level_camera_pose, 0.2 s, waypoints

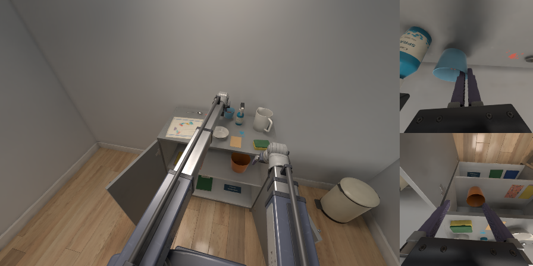R 336 687 509, 11 92 39, -96 0 27, 80. L 188 657 991, 20 79 58, -98 13 16, 5. Camera 1533, 0 67 75, 100 0 0
R584672377511592539404500527080 L547664498520579558402513516005

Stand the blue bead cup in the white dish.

R584665377511592539404500527080 L547657498520579558402513516000
